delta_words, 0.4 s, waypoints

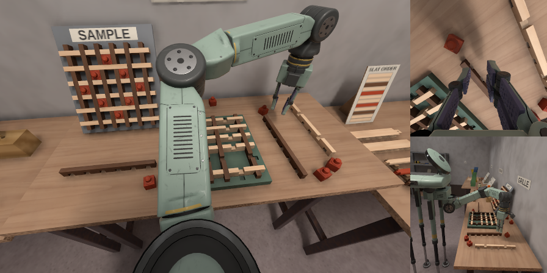R 271 336 466, -1 100 -1, 89 0 -45, 27. Base. Head -7 47. Camera 416, 0 73 68, 100 0 0

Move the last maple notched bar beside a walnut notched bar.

R right 95 down 5 away 30 tipaway 1 ccw 29 B500499500 E495500
